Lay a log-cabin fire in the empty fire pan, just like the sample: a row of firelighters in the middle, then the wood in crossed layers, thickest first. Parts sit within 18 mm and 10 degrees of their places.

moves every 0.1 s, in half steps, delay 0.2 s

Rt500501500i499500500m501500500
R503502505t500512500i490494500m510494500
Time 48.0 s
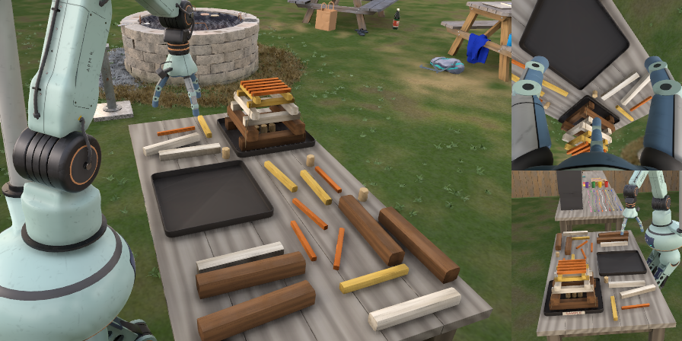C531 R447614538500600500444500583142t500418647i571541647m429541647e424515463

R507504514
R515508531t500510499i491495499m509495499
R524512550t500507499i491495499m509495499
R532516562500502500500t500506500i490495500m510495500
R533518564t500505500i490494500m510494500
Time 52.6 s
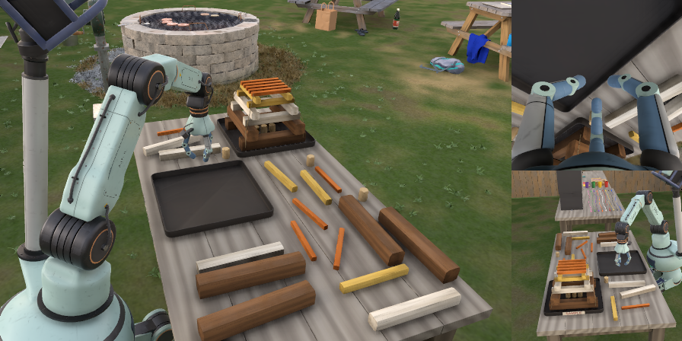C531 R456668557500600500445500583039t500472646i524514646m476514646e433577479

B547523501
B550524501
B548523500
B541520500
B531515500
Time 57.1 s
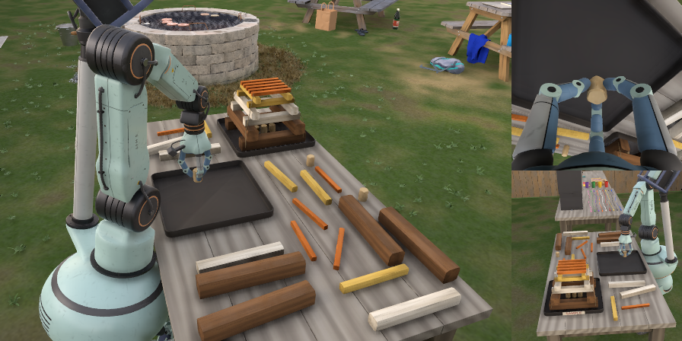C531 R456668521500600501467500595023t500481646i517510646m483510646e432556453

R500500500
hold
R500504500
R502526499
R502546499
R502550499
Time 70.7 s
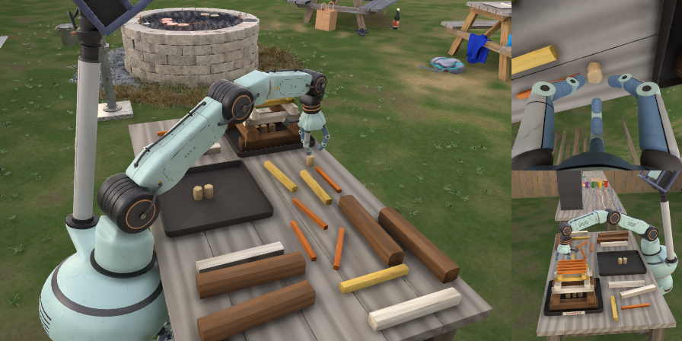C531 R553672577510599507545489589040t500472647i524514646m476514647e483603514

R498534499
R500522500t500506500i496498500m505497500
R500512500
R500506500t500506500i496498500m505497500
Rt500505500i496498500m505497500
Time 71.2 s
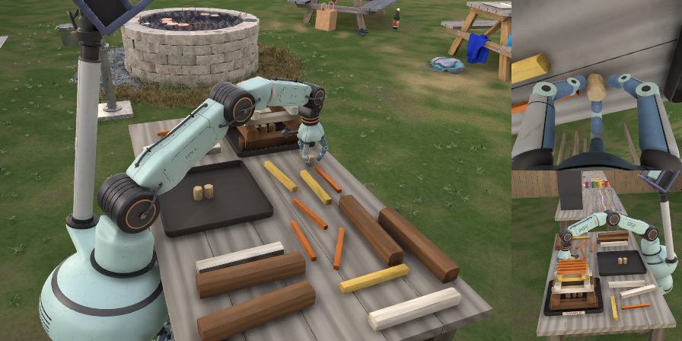C531 R553682577510599507545489589033t500476647i522513646m479512647e484605514

R500500500i496498500
Rt500502499i499499500m502499499
Rt500505498i495497498m506497497
R500498500t500507497i493495496m508495496
R500492500
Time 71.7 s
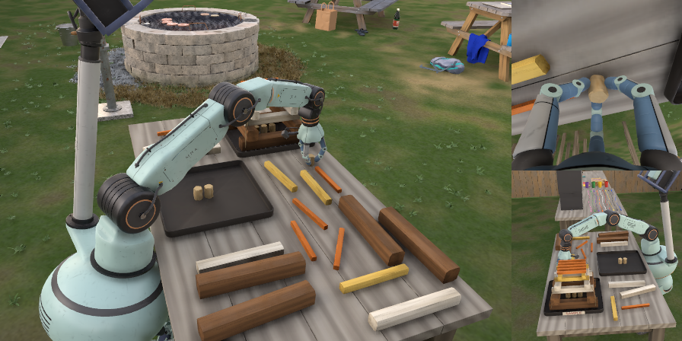C531 R553682577510599507545489589025t500480647i519511647m482510647e484605514

R497484497i492496497m508495497
R481478487
R459476475
R440472462500496500500i493496497
R426470452498494499500
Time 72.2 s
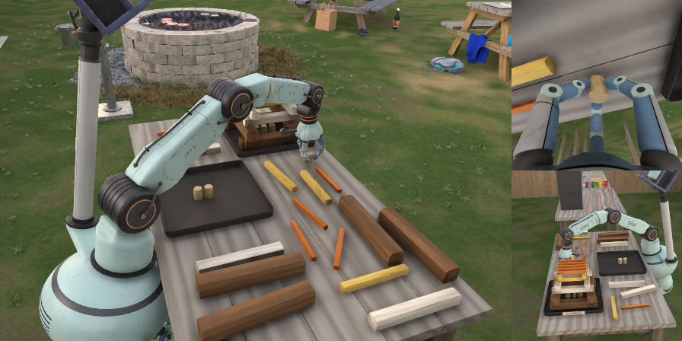C531 R549678574510599507545489589023t500481646i518511646m484509647e481597511

R419468446498492501500t500505498i494497497m506496497
R415468445499490502500m506497497
R415470445499490502500
R413472444499490502500i495497498
R413476444499490502500i494496498m506496497
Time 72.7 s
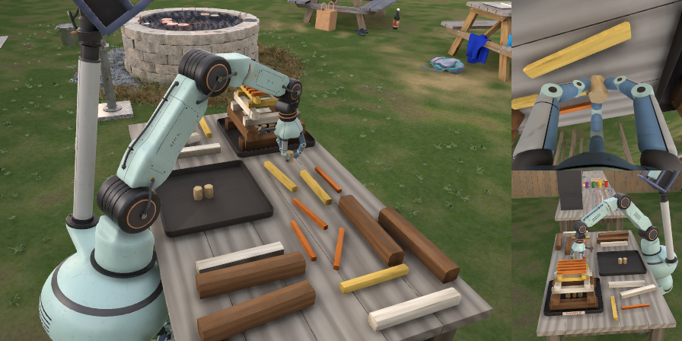C531 R527670560510599508537489592023t500481646i518511646m483510646e465575497

R413478444498488501500i493496497m507496497
R413482444498488501500t500506498
R411486444499490502500
R411488444499490502500
R411490446498488501500
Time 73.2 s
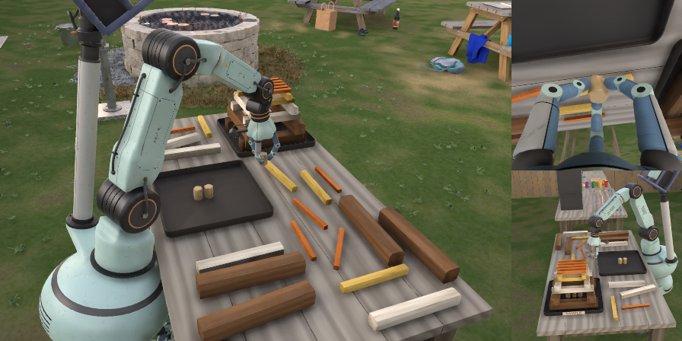C531 R504665545510599509528488595023t500482646i518510646m484510646e449562481

R411496446498490501500t500505498i494497498m506496498
R413502446499492502500t500504498i495497498m505497498
R420512450499492502500
R432520458i495497498m505497498
R455522474
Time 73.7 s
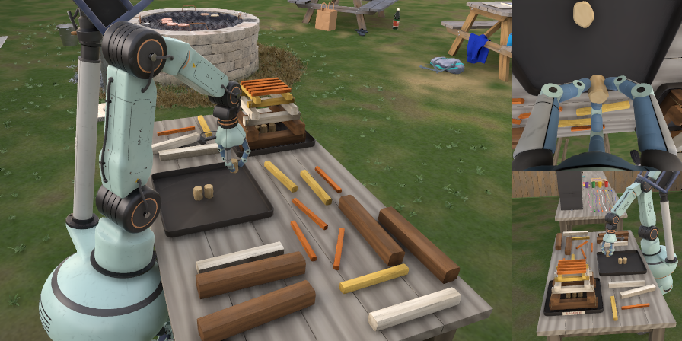C531 R480665530509599510519489597023t500481646i518511646m483510647e435556463

R473518485
R489510493m505496497
hold
R500500500
Rt500505498i494497497m506497497
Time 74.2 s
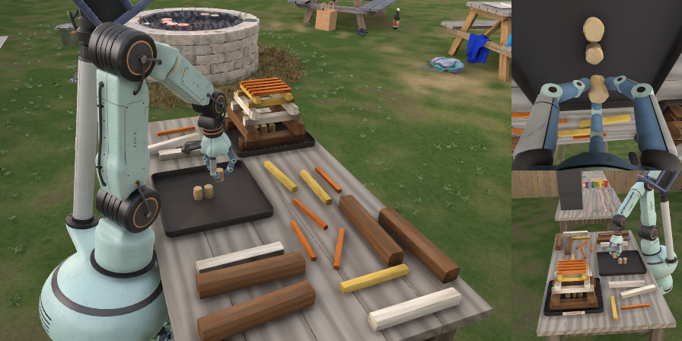C531 R473668526508599509519489598023t500481646i518511646m483509646e433556460

R500504500t500506498i493496497m507496497
R501524498
R501546496i493496497
R501550496
R501542498
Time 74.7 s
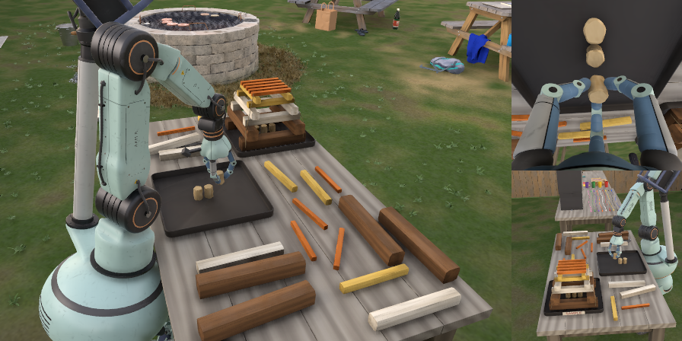C531 R474674526508599509519489598023t500481647i518511646m483509646e435556463

R500528500
R500520500t500504498i495498498m504497498
R500510500t500501499i498499499m502499499
R500506500t500499500i501500500m499501500
Rt500497500i503501500m497502500
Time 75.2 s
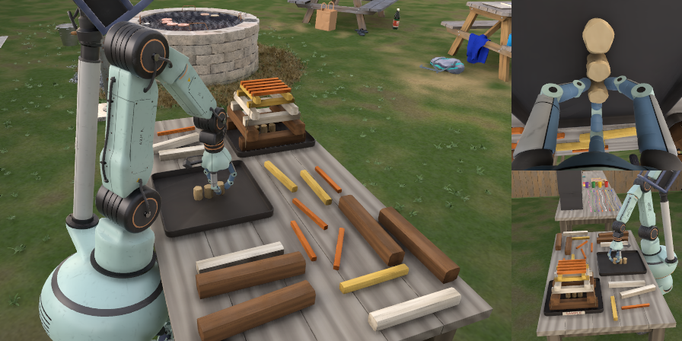C531 R474681526508599509519489598024t500481646i518511646m483509646e438557468

Rt500495500i504502500m496502500
Rt500494500i505503500m496502500
Rt500496500i502501500m497502500
R500498500
R500488500
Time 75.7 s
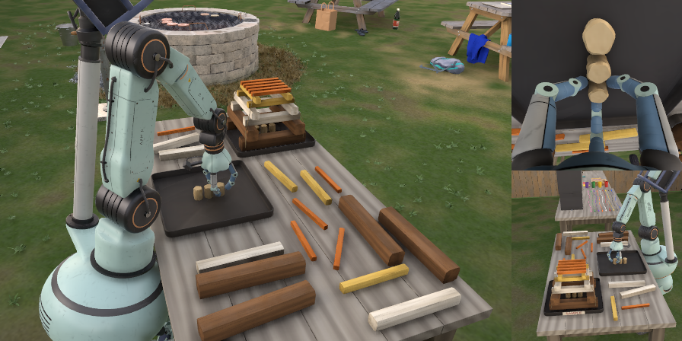C531 R474681526508599509519489598035t500474647i523513646m478512646e438557468

R500476500
R505460497
R512450493500498500500t500494500i505503500m494503500
R530448479500496500500t500482500i516509500m484509500
R551450462498494501500t500480500i518510500m482510500
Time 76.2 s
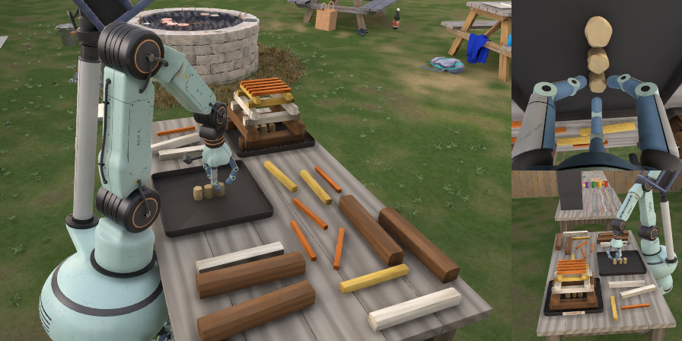C531 R474675525508599509519489598037t500474647i523513646m477513646e436556464

R563462440498490501500i513508500
R567478426498484501500
R563494417496482501500
R560506410493480502500
R553514408493480502500
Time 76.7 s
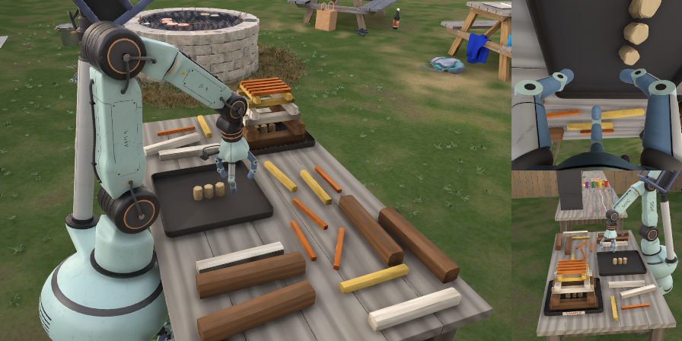C531 R490665509505599509507491599078t500453647i541524646m459523646e427555462

R548514403494480500500
R540512401494480500500
R534510399494478500500
R527504397494478500500
R517498393493480502500
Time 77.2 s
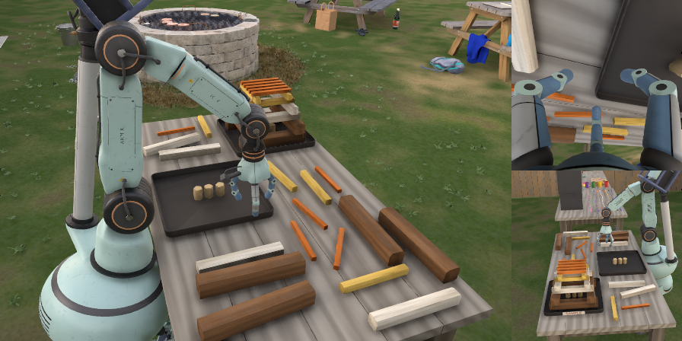C531 R502668483502600506488494599079t500453647i541524646m459523646e430556469

R507492394491480502500
R496486394492482500500
R486486393494486500500
R481492396496490501500
R479504406496494501500
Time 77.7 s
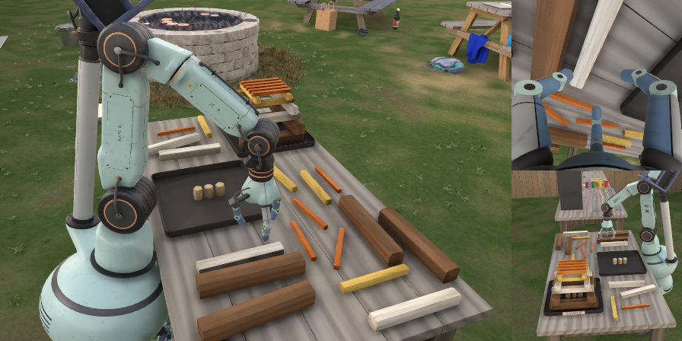C531 R503665455500600502471498596079t500453647i541524646m459523646e432557472

R479516420
R483520444
R490516466
R496508484
R499504496
